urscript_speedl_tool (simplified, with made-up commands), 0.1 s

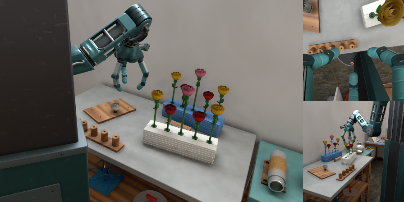R -57 326 748, 1 100 0, 37 0 -93, 62, tips 0 -39 152, 34 20 152, -34 20 152. Base. Camera 583, 4 46 89, 100 -8 0

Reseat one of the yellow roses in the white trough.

halt
